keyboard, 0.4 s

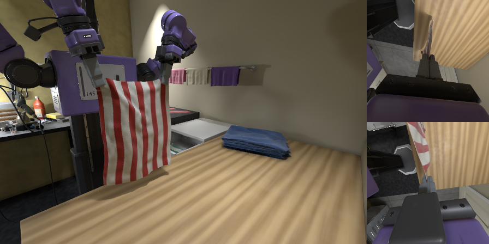R -236 13 472, 18 97 18, 72 0 -69, 2. L -74 13 641, -18 97 -18, 72 0 -69, 5. Base. Camera 1230, 0 26 97, 100 -1 0

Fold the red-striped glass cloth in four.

R> a8 f1 w5 i1 j1 x2 L> a6 f1 w6 i1 j1 x5
